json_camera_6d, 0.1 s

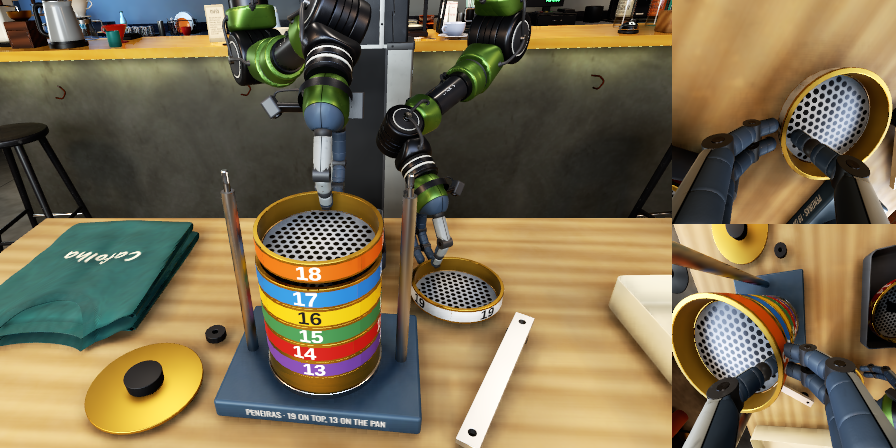R -12 -37 579, 0 95 32, 13 -31 94, 0, tips 0 -8 145, 12 6 146, -12 6 146. L 173 59 801, 13 95 29, 41 22 -89, 14, tips 0 16 146, 12 -15 147, -12 -15 146. Base. Camera 485, -3 -88 -48
{"right": {"position": [-0.012, -0.037, 0.579], "rotation": [-0.991, -0.046, 0.124, 0.132, -0.313, 0.941], "gripper": 0.000, "thumb": [0.000, -0.008, 0.145], "index": [0.012, 0.006, 0.146], "middle": [-0.012, 0.006, 0.146]}, "left": {"position": [0.173, 0.059, 0.801], "rotation": [0.904, -0.230, 0.359, 0.408, 0.219, -0.886], "gripper": 0.014, "thumb": [0.000, 0.016, 0.146], "index": [0.012, -0.015, 0.147], "middle": [-0.012, -0.015, 0.146]}, "base": [0.000, 0.000, 0.000]}

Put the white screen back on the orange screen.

{"right": {"position": [-0.012, -0.028, 0.580], "rotation": [-0.991, -0.046, 0.124, 0.132, -0.271, 0.954], "gripper": 0.000, "thumb": [0.000, 0.023, 0.123], "index": [0.012, -0.020, 0.131], "middle": [-0.012, -0.018, 0.131]}, "left": {"position": [0.173, 0.070, 0.807], "rotation": [0.906, -0.229, 0.356, 0.404, 0.217, -0.888], "gripper": 0.005, "thumb": [0.000, 0.011, 0.146], "index": [0.012, -0.010, 0.147], "middle": [-0.012, -0.011, 0.146]}, "base": [0.000, 0.000, 0.000]}
